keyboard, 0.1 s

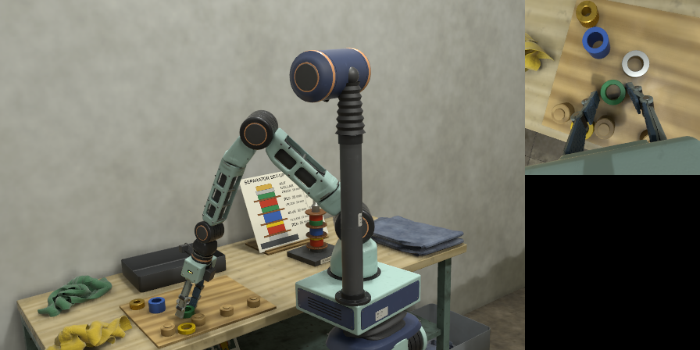R -274 774 1634, -33 93 17, 45 0 89, 63. Base. Camera 1674, -1 22 98, 100 5 0

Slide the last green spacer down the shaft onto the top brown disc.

> x21
